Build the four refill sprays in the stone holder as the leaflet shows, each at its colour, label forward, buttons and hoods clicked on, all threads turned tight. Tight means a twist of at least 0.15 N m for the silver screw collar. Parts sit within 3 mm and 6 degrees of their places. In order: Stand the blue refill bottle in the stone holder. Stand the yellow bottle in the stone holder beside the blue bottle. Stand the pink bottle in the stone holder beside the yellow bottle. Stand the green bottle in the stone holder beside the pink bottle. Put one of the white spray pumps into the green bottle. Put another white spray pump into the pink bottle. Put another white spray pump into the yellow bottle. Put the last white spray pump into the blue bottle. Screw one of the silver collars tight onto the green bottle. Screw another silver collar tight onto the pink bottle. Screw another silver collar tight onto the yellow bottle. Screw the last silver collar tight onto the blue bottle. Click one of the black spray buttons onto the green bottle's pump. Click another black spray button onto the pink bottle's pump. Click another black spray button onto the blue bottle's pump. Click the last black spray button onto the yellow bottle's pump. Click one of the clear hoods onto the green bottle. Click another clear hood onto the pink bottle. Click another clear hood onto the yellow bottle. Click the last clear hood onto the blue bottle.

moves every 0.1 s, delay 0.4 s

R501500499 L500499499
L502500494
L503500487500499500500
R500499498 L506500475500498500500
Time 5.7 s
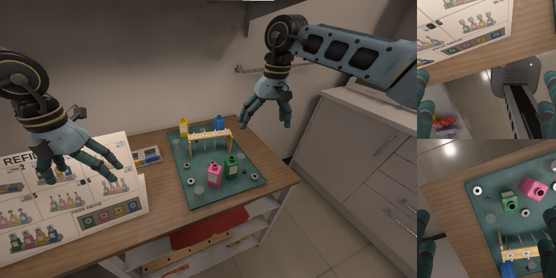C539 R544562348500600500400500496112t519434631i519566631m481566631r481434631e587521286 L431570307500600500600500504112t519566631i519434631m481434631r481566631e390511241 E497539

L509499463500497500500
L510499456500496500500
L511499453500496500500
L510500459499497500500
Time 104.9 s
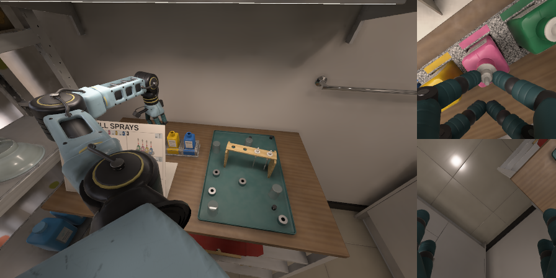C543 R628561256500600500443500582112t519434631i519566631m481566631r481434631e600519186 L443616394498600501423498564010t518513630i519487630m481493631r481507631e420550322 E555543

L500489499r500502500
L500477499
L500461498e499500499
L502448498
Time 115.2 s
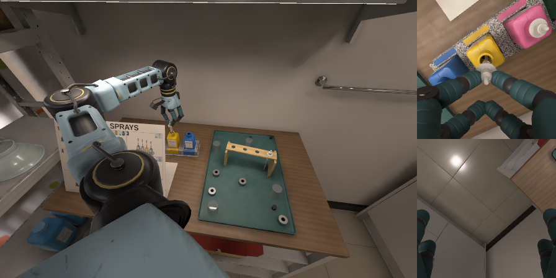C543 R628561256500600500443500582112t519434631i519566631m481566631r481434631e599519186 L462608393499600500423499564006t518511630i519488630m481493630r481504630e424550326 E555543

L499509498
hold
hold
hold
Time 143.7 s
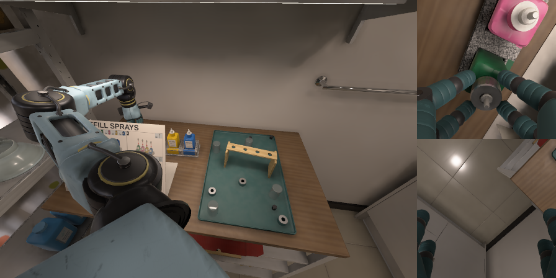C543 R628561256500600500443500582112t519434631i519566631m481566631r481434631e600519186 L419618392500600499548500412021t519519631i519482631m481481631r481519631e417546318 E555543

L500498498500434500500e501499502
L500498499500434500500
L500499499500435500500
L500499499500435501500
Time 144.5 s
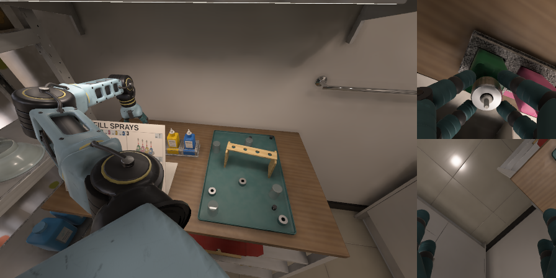C543 R628561256500600500443500582112t519434631i519566631m481566631r481434631e600519186 L419617393500600499588500548021t519519631i519482631m481482631r481519631e417545318 E555543

L500498499500435500500e501499501
L500498499500435500500
L500499499500434500500
L500499499500434500500
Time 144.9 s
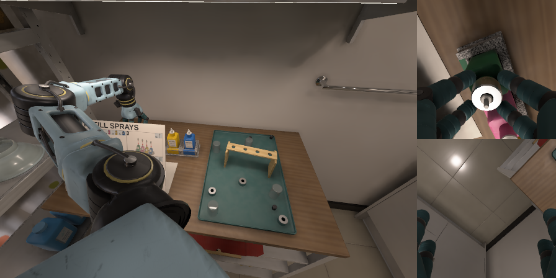C543 R628560256500600500443500582112t519434631i519566631m481566631r481434631e600519186 L419617393500600500537500593021t519519631i519482631m481482631r481519631e417544318 E555543

L499499498500434500500
L499499498500435500500e502497502
L500499499500435500500
L500498499500435500500
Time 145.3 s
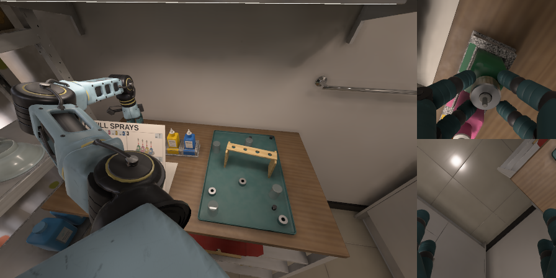C543 R628561256500600500443500582112t519434631i519566631m481566631r481434631e600519186 L420617393500600500460500592021t519519631i519482631m481482631r481519631e418543318 E555543

L500498499500434500500e502499503
L500499499500434500500
L500499499500438500500
L500499498500456500500
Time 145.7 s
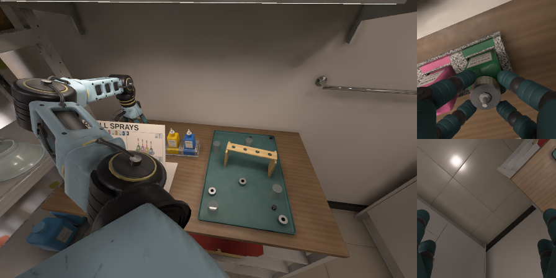C543 R628561256500600500443500582112t519434631i519566631m481566631r481434631e600519186 L419617393500600500407500537021t519519631i519482631m481482631r481519631e418541319 E555543

hold
hold
L499499499
hold
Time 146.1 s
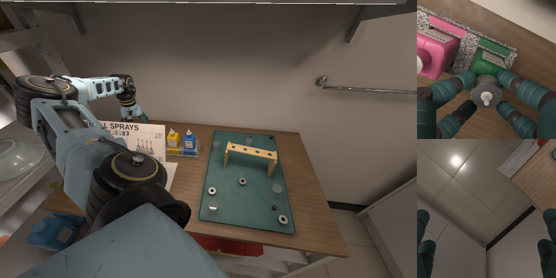C543 R628561256500600500443500582112t519434631i519566631m481566631r481434631e600519186 L419617393500600499407499463021t519519631i519482631m481482631r481519631e419540319 E555543

hold
Lt500495500i500504500m500506499r500496500
hold
Lt500495500i500504500m500506500
Lt500495500i500504500m500505500r500496500
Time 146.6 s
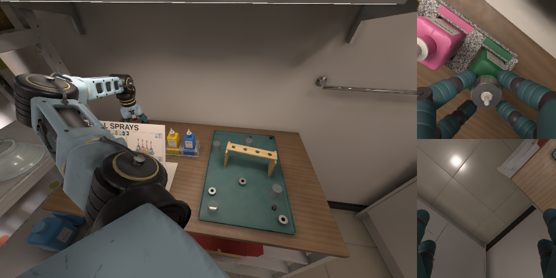C543 R628561256500600500443500582112t519434631i519566631m481566631r481434631e600519186 L419617393500600499412499452021t519519631i519482631m481482631r481519631e419540319 E555543

Lt500495500i500505500m500504500
Lt500500499m500499500r500496501
Lt500501500i500499500m500499500r500496501
hold
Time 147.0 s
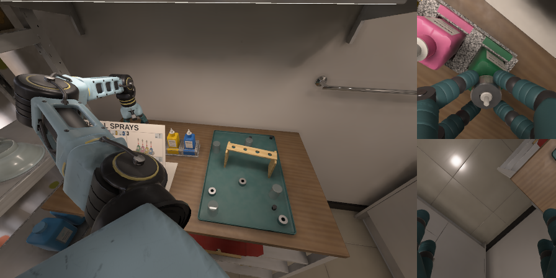C543 R628561256500600500443500582112t519434631i519566631m481566631r481434631e600519186 L419617393500600499412499452013t519514631i519485631m481487631r481516631e419540319 E555543

Lt500496499i500505498m500506498r500498499
Lt500492497i500512496m500512496r500492496
Lt500491497i500514495m500514495r500490495
Lm500511496r500489495
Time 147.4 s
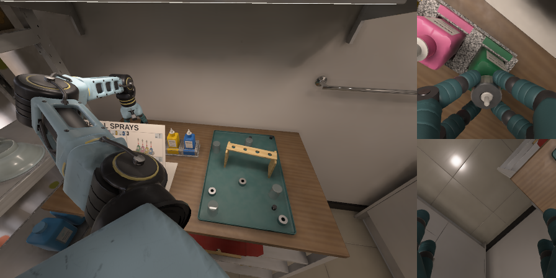C543 R628561256500600500443500582112t519434631i519566631m481566631r481434631e600519186 L419617393500600499412499452012t519514631i519486631m481487631r481512632e419540319 E555543

L500499498501511500500i500510496
L500500498501532500500
L500500498500551500500e498506499
L500500499500561500500t499493497i500511495m500510495
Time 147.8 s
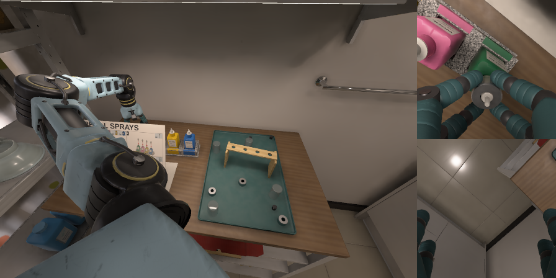C543 R628561256500600500443500582112t519434631i519566631m481566631r481434631e600519186 L419617393500600499412499452006t519511631i519489631m481490631r481511631e419540319 E555543

L500500499500564500500t499492496i500513494m500512494r500489494
L499500499500565500500t499491496i500515494m500514494r500487494
L500500499500565500500i500515493m500514493
L500499499500565500500r500487494e499506500
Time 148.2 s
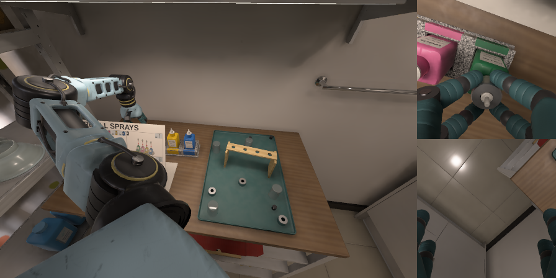C543 R628561256500600500443500582112t519434631i519566631m481566631r481434631e600519186 L419617393500600500401500490006t519511631i519489631m481490631r481511631e419540319 E555543

L500499499500565500500
L499500499500565500500
L499500498500565500500
L500500498500565500500e499505500
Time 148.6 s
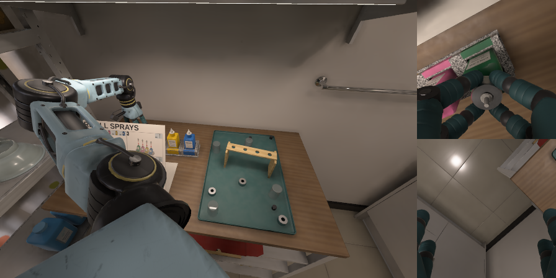C543 R628561256500600500443500582112t519434631i519566631m481566631r481434631e600519187 L419618393500600500422500562005t519510630i519489630m481491630r481510630e418542319 E555543

L500500498500565500500
L500500499501565500500
L500499499501565500500
L499499499500565500500e499505499
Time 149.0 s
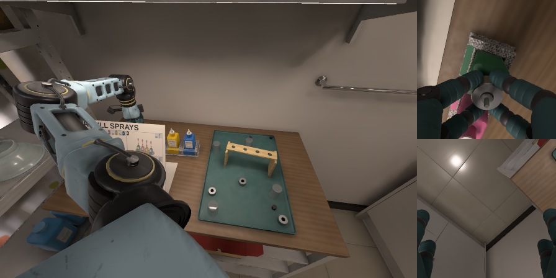C543 R628561256500600500443500582112t519434631i519566631m481566631r481434631e600519187 L419618393500600499498501600005t519510630i519489630m481492630r481510630e418543319 E555543

L499500499500565500500
L500500499500565500500
L500500498500565500500
L500500498500565500500
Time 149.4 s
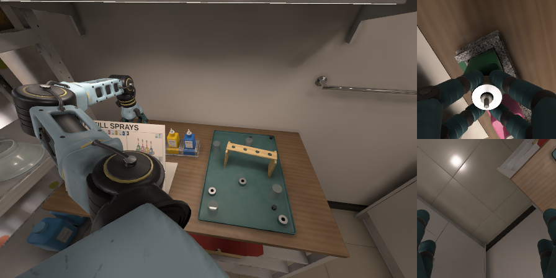C543 R628561256500600500443500582112t519434631i519566631m481566631r481434631e600519187 L419618393500600500569500573005t519510630i519489630m481492630r481510630e417544318 E555543

L499500499500565500500e499506499
L499499499500565500500
L500499499500565499500
L500500499500565500500
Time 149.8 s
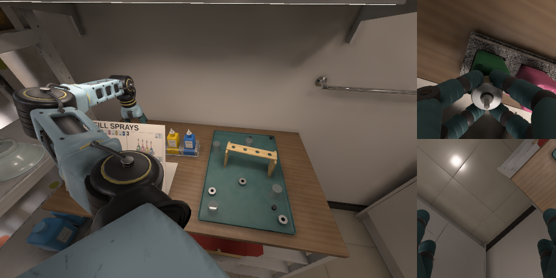C543 R628561256500600500443500582112t519434631i519566631m481566631r481434631e600519187 L419618393500600500599500513005t519510630i519489630m481492630r481510630e417545318 E555543

L500500499500565500500
L500499499500565500500e500504500
L500499499500553500500
L499499499500532500500
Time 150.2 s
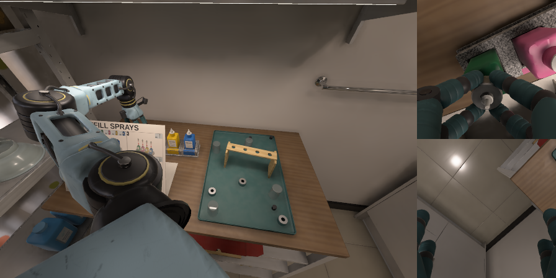C543 R628561256500600500443500582112t519434631i519566631m481566631r481434631e600519186 L419618393500600500573500432005t519510630i519489630m481492630r481510630e417547318 E555543

L499499498500514500500
Lt499492497i500512495m500511495r500489495
Lt499494498i500510496m500508497r500492497
hold
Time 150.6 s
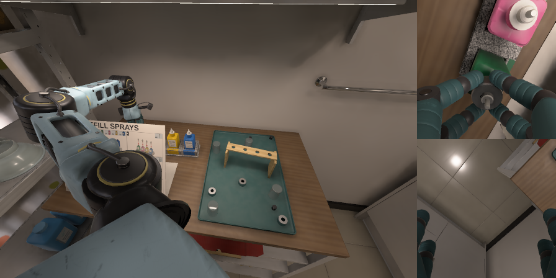C543 R628561256500600500443500582112t519434631i519566631m481566631r481434631e600519186 L419618393500600500522500402005t519510630i519489630m481492630r481510630e417547318 E555543

hold
Lt499497498i500506497m500505497r500495497
Lt500503500i500498500m500497500r500502500
Lt500507501i500493501m500491501r500507501
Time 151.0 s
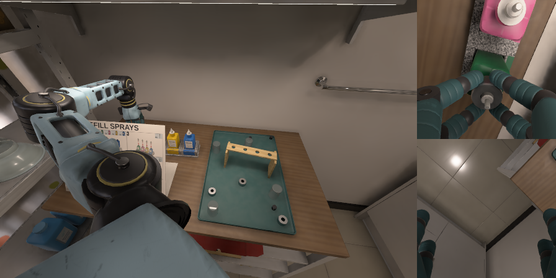C543 R628561256500600500443500582112t519434631i519566631m481566631r481434631e600519186 L419618393500600500515500401005t519511631i519489630m481491630r481511630e416548317 E555543

Lt500507501i500493501m500491501r500507501
Lt499507501i500493501m500491501r500507501
Lt499504500i500496500m500496500r500504500
Lt500501500i500499500m500499500r500501500
L500499499500497500500
L500499499500478500500t500499500
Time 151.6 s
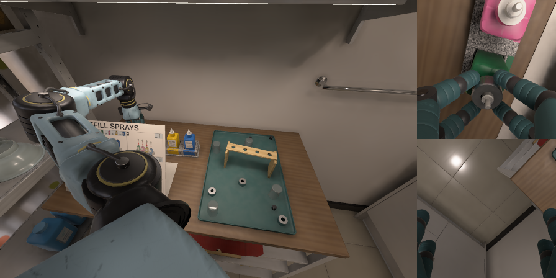C543 R628561256500600500443500582112t519434631i519566631m481566631r481434631e600519186 L419618393500600500515500401016t519516631i519484631m481485631r481515631e416548317 E555543

L500499499500458500500
L500499498500443500500
L500499498501437500500e500498500
L500499498501435500500
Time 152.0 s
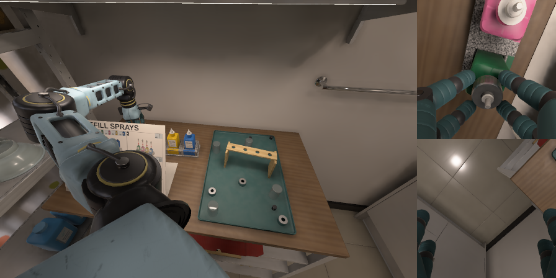C543 R628561256500600500443500582112t519434631i519566631m481566631r481434631e600519186 L419618393500600500516500401022t519519631i519481631m481481631r481519631e417548317 E555543

L500499499501434500500
L500499499500434500500e501501501
L500499499500435500500
L500499499500435500500
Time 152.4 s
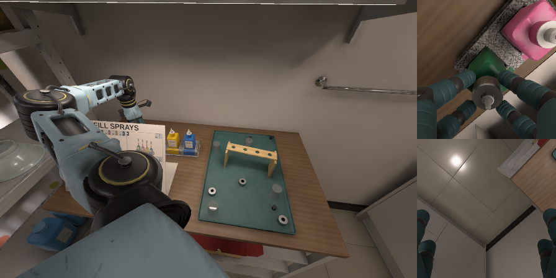C543 R628561256500600500443500582112t519434631i519566631m481566631r481434631e600519186 L419618393500600499567500426021t518519631i519481631m481481631r481518631e417546318 E555543

L500499498500435500500
L500499498500435500500
L500498498501435500500
L500498499501434500500e501498502
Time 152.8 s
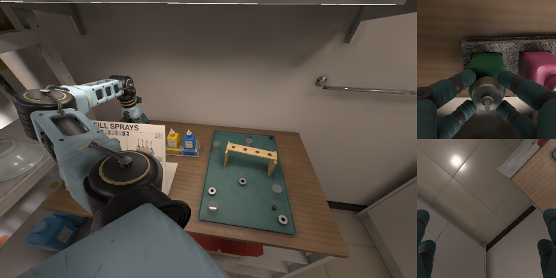C543 R628561256500600500443500582112t519434631i519566631m481566631r481434631e600519186 L419618393500600500600500505021t518519631i519481631m481481631r481518631e417546318 E555543

L500499499500434500500
L500499499500435500500
L500499498500435500500e501499502
L500499498500435500500
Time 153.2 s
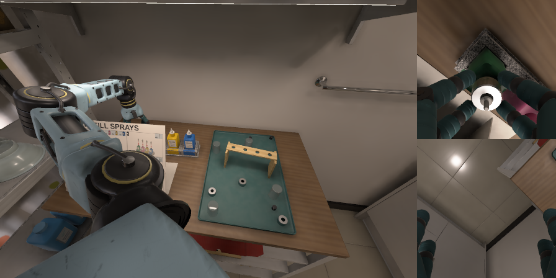C543 R628561256500600500443500582112t519434631i519566631m481566631r481434631e600519186 L419618393500600500567500574021t518519631i519481631m481481631r481518631e417544318 E555543

L500499498500434500500
L500499499500435500500
L500499499500435500500e502498502
L500499499500435500500
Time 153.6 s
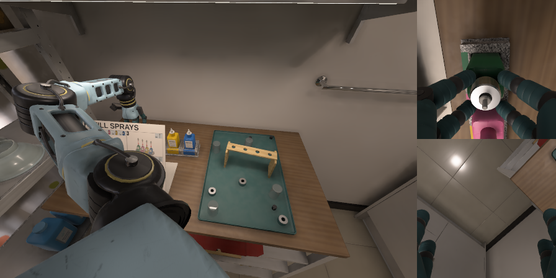C543 R628561256500600500443500582112t519434631i519566631m481566631r481434631e600519186 L419618393500600500505500600021t518519631i519481631m481481631r481518631e418543318 E555543

L500499499500434500500
L499499498500434500500
L500499498500435500500e502497501
L500498498500435500500
